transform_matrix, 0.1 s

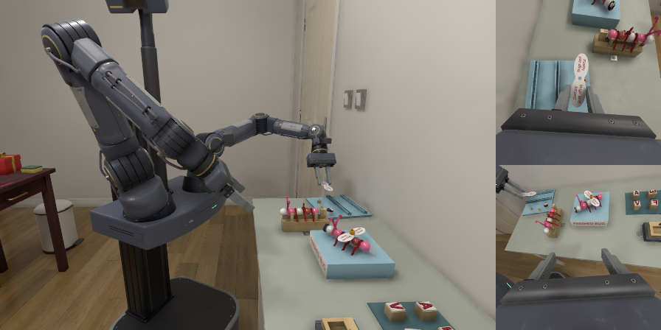R 424 -164 199, 47 54 -70, 64 -75 -14, 89. L 536 328 109, 29 -53 -80, -87 -49 0, 29. Base. Camera 710 -710 442, -43 86 -25, 89 45 0
right matrix: 0.605 0.645 0.467 0.424 0.385 -0.751 0.537 -0.164 0.697 -0.145 -0.702 0.199; gripper: 0.089
left matrix: 0.392 -0.871 0.295 0.536 -0.693 -0.491 -0.529 0.328 0.605 0.003 -0.796 0.109; gripper: 0.029
base: 0.000 0.000 0.000

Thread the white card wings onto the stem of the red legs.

left matrix: 0.394 -0.867 0.305 0.526 -0.690 -0.498 -0.525 0.276 0.607 -0.003 -0.795 0.116; gripper: 0.028
